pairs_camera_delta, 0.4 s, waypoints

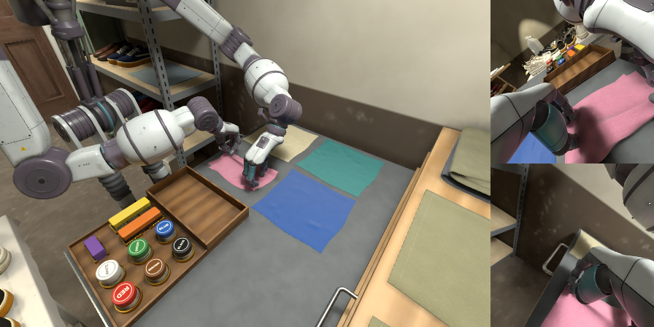R -72 -48 961, 1 77 63, 67 -48 57, 0, tips 23 66 148, 30 81 153, 6 65 152. L 43 46 850, 3 78 63, 66 -49 57, 28, tips 21 -34 153, 30 -82 154, 6 -82 154. Base. Camera 606, -2 -77 -64

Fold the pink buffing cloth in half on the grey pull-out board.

R: position x=+0 y=+0 z=+0 thumb thumb_x=+0 thumb_y=+6 thumb_z=-3 index index_x=+0 index_y=-6 index_z=-2 middle middle_x=+0 middle_y=-1 middle_z=-1 | L: position x=+9 y=-5 z=+9 thumb thumb_x=+0 thumb_y=+0 thumb_z=+0 index index_x=+0 index_y=+0 index_z=+0 | base forward=+0 left=+0 turn_left=+0.0
